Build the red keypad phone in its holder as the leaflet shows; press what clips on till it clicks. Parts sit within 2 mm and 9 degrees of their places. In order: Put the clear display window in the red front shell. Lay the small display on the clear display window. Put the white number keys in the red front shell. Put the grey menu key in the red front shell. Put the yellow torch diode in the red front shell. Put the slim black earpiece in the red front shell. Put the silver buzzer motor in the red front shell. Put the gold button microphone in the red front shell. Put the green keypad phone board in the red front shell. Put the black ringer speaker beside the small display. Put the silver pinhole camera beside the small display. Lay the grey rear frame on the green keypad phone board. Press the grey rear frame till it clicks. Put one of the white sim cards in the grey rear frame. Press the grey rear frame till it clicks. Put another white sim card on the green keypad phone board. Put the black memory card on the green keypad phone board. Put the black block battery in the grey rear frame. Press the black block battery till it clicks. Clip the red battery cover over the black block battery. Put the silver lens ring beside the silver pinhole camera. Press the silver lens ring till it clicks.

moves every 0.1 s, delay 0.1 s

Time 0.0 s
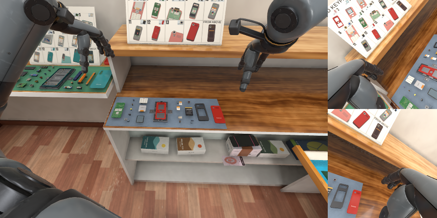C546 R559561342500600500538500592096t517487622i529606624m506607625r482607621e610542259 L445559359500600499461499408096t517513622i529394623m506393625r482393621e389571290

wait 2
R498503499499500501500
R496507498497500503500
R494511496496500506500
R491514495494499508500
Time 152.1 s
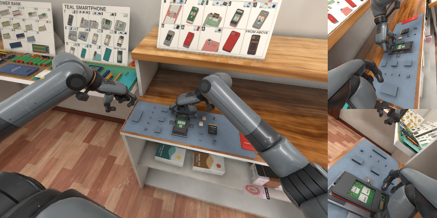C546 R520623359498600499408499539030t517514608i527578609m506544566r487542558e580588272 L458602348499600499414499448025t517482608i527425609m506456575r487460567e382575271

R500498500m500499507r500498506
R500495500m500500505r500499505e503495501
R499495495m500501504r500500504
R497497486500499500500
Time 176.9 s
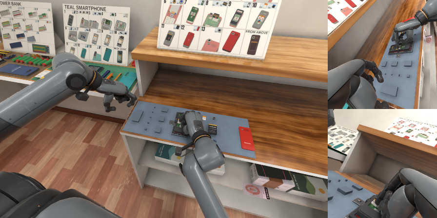C546 R519622350474573563507436576000t523544581i523547624m506544575r487540567e556627219 L457602348499600499414499448025t517482608i527425609m506456575r487460567e382575271

hold
hold
R500502501
R500503501t500501500
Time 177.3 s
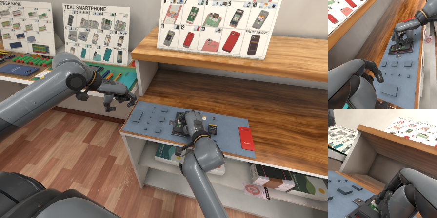C546 R519622350474573563507436576000t523544581i523547624m506544575r487540567e556627219 L457602348499600499414499448025t517482608i527425609m506456575r487460567e382575271

hold
R500504500
hold
R500504501
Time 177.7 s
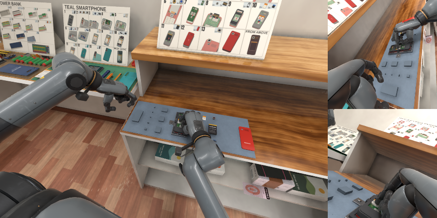C546 R519622350474573564507436576000t523544580i524548624m506544575r487540567e555627219 L458602348499600499414499448025t517482608i527425609m506456575r487460567e382575271

R500505501
Rt501500500
hold
Ri500496498
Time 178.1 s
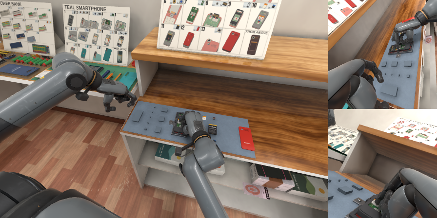C546 R519622350474573564507436576000t524544580i524548624m506544575r487540567e556627219 L457602348499600499414499448025t517482608i527425609m506456575r487460567e382575271

hold
Ri500495498
hold
Rt499499500i500494498
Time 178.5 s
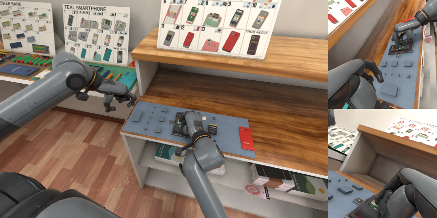C546 R519622350474573564507436576000t524545580i523547624m506544575r487540567e556627219 L457602348499600499414499448025t517482608i527425609m506456575r487460567e382575271

hold
Ri500495498
Ri500496498
R501504501
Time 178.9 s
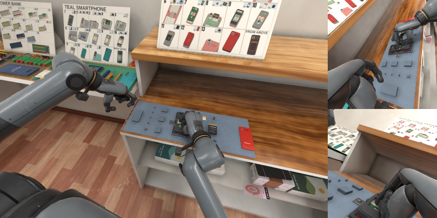C546 R519622350474573563507436576000t524544580i523547624m506544575r487540567e556627219 L458602348499600499414499448025t517482608i527425609m506456575r487460567e382575271

Ri500497499
R501503500t499500500i500498499
R502503500i500498499
Ri500497499
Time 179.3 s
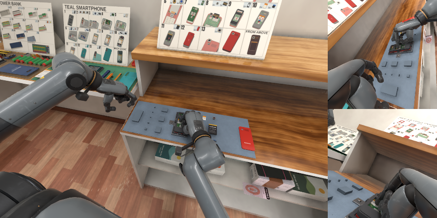C546 R519622350474573563507436577000t524544580i523547624m506544575r487540567e556627219 L458602348499600499414499448025t517482608i527425609m506456575r487460567e382575271

R502503500i500498499
R502502500
R503502500
hold
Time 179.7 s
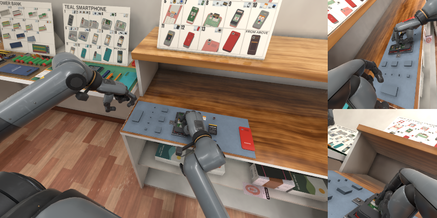C546 R520622350474573563507436577000t523544580i523547624m506544575r487540567e556627219 L458602348499600499414499448025t517482608i527425609m506456575r487460567e382575271

Ri500499500
R502503500
Rt500501500
Ri500498499
hold
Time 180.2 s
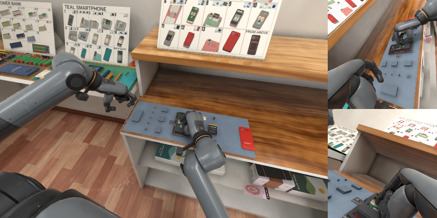C546 R520622350474573563507436577000t524544580i524547624m506544575r487540567e557627219 L458602348499600499414499448025t517482608i527425609m506456575r487460567e382575271

hold
R501501501
R501500501i500498499e506500502
R501497500e507499502
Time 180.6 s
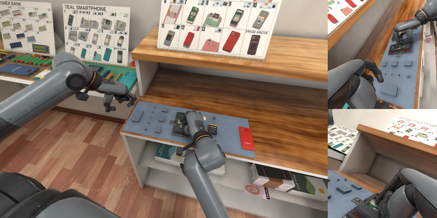C546 R520621350474573563507436577000t523544580i523547624m506544575r487540567e557627219 L458602348499600499414499448025t517482608i527425609m506456575r487460567e382575271

R501494500500499499500i500499500e509499504
R500493502497495496500
R500494503493490492500i500501500
R501494503491488490500
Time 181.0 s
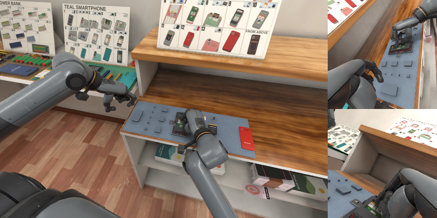C546 R520619350474578558497440580000t523544581i523547624m506544575r487540567e568625225 L458602348499600499414499448025t517482608i527425609m506456575r487460567e382575271

R501495502490487490500
R500495502490487490500
R499495503490487490500
R500494503490488490500
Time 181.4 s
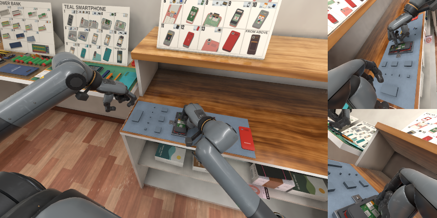C546 R520618351478588541473454585000t523544581i523547624m506544575r487540567e584615239 L457602348499600499414499448025t517482608i527425609m506456575r487460567e382575271

R500495503490488490500
R499495503490487490500
R500495502491488491500
R500497501495493495500
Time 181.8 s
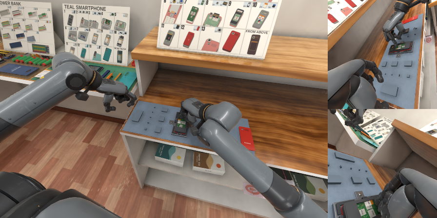C546 R520616351486596525452471583000t523544581i523547624m506544575r487540567e592603251 L457602348499600499414499448025t517482608i527425609m506456575r487460567e382575271

hold
hold
R500499500500500500500
hold
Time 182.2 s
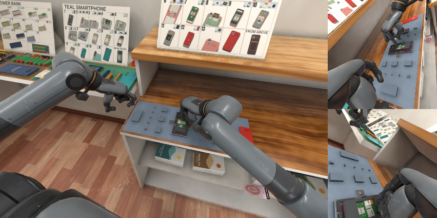C546 R520616351486596523450473582000t523544581i523547624m506544575r487540567e592602252 L457602348499600499414499448025t517482608i527425609m506456575r487460567e382575271

hold
R499501499503506502500
R499502498506512503500
R498503497507514504500
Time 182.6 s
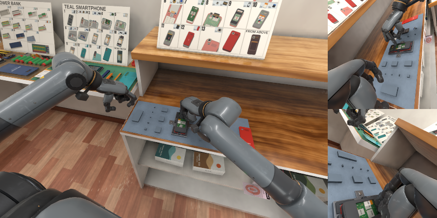C546 R520616351487595528458469585000t523544581i523547624m506544575r487540567e590605249 L457602348499600499414499448025t517482608i527425609m506456575r487460567e382575271

R498503497508514504500
R498504497508515504500
R497504497508515503500
R497503497508514503500
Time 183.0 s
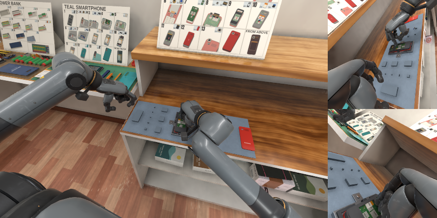C546 R519617351489590541479457588000t523544581i523547624m506544575r487540567e581615242 L457602348499600499414499448025t517482608i527425609m506456575r487460567e382575271

R498503497508514504500e478515484
R498503498507515504500
R498504498507515503500
R498504498508514503500e482509490
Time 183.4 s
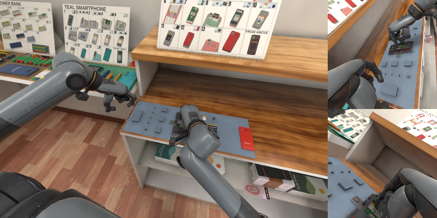C546 R519619350494585552501447585000t523544581i523547624m506544575r487540567e571621235 L457602348499600499414499448025t517482608i527425609m506456575r487460567e382575271

R498503498508513503500e492504495
R499502499505509502500
hold
hold
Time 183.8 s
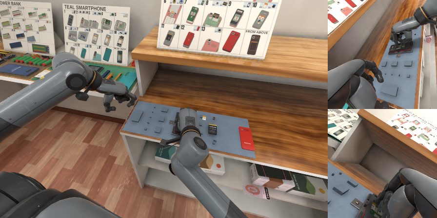C546 R518619350499581559514442580000t523544581i523547624m506544575r487540567e568623234 L457602348499600499414499448025t517482608i527425609m506456575r487460567e382575271

hold
hold
R500501500e506498503
R500503500e509496504
R500504500e509496504
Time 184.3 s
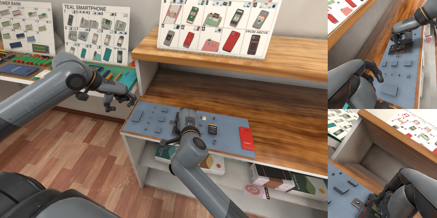C546 R518620350499581559514442580000t523544581i523547624m506544575r487540567e570622235 L457602348499600499414499448025t517482608i527425609m506456575r487460567e382575271

Re508497504
R500502500
hold
hold
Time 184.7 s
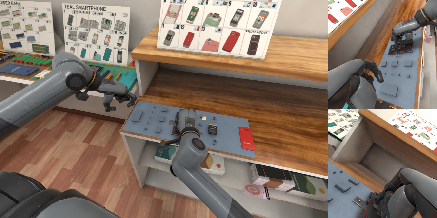C546 R518621350499581559514442580000t523544581i523547624m506544575r487540567e572621236 L457602348499600499414499448025t517482608i527425609m506456575r487460567e382575271

Ri500501500
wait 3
R501501500
Ri500502501
hold
R501500500i500501500
R502500500i500499500
hold
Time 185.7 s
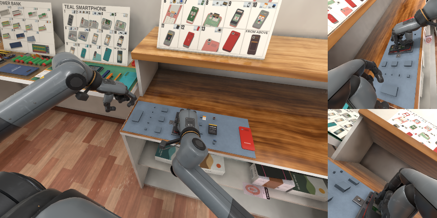C546 R519621350499581559514442580000t523544581i524548624m506544575r487540567e573621235 L457602348499600499414499448025t517482608i527425609m506456575r487460567e382575271

R502501499
hold
R500500500i500498499
hold
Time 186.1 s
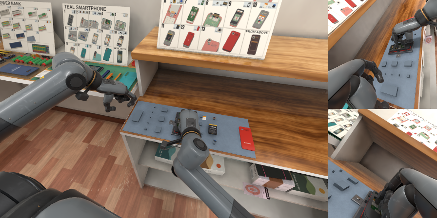C546 R519621350499581559514442580000t523544580i524548624m506544575r487540567e573621235 L457602348499600499414499448025t517482608i527425609m506456575r487460567e382575271

R500500500i500498499
Ri500501500
Ri500501501
Ri500502501
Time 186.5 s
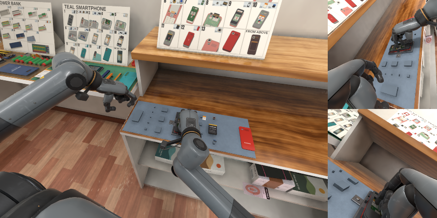C546 R519621350499581559514442580000t523545580i524548624m506544575r487540567e573621235 L457602348499600499414499448025t517482608i527425609m506456575r487460567e382575271

hold
R501500500i500498500
Ri500496499
Ri500495498
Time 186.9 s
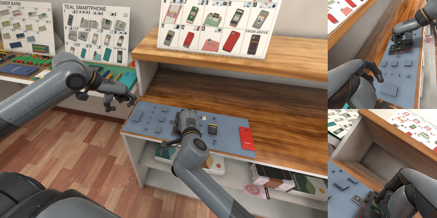C546 R519621350499581559514442580000t523544580i524549624m506544575r487540567e573621235 L457602348499600499414499448025t517482608i527425609m506456575r487460567e382575271

hold
Ri500497499
Ri500496498
Ri500496499
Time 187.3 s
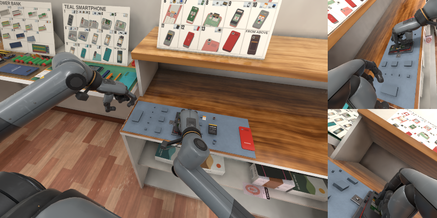C546 R519621350499581559514442580000t523544580i523546623m506544575r487540567e573621235 L457602348499600499414499448025t517482608i527425609m506456575r487460567e382575271

Ri500497499
Ri500497499
R500499500i500498499
R498498500i500499500
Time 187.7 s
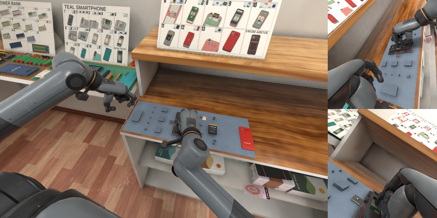C546 R519621350499581559514442580000t523544580i523546623m506544575r487540567e573621235 L457602348499600499414499448025t517482608i527425609m506456575r487460567e382575271

R496498501
R496499501i500501500
R498501501
R500501500500500501500
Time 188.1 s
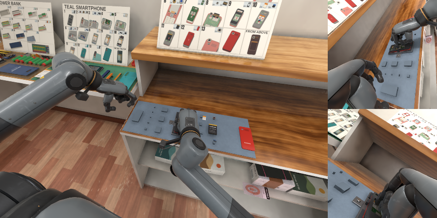C546 R518620350499581559514442580000t523544581i523547624m506544575r487540567e572621236 L458602348499600499414499448025t517482608i527425609m506456575r487460567e382575271

R501501500i500501500
hold
R500501500
hold
Ri500501501
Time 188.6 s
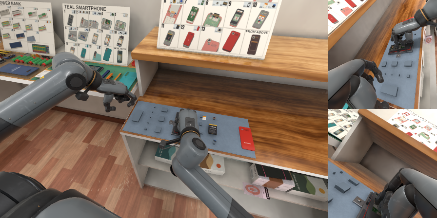C546 R518621350498581559514442580000t523544581i523547624m506544575r487540567e572621235 L457602348499600499414499448025t517482608i527425609m506456575r487460567e382575271

hold
hold
Ri500499500
R500501500i500501501
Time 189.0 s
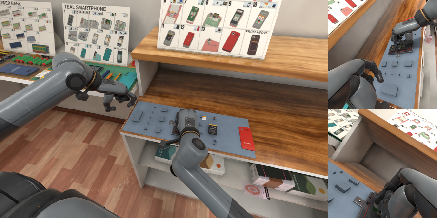C546 R518621350498581559514442580000t523545580i524548624m506544575r487540567e572621235 L457602348499600499414499448025t517482608i527425609m506456575r487460567e382575271

hold
Ri500499500
R501501500i500498499
hold
R502501500i500497499
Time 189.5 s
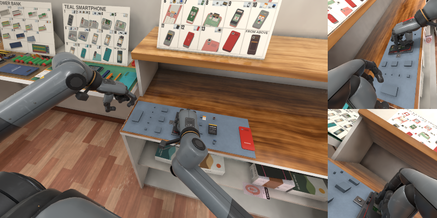C546 R518621350498581559514442580000t523544580i524549624m506544575r487540567e572621235 L457602348499600499414499448025t517482608i527425609m506456575r487460567e382575271

R502501500i500500501
R502501500i500499500
R502501500i500497499
R502501500i500496499
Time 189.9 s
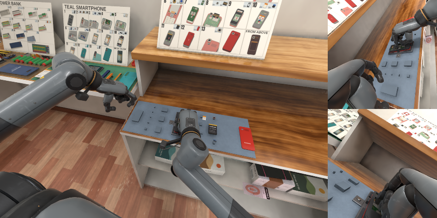C546 R519621350498581559514442580000t523544580i524549624m506544575r487540567e572621235 L458602348499600499414499448025t517482608i527425609m506456575r487460567e382575271

R502501500
R503501500i500496499
hold
hold
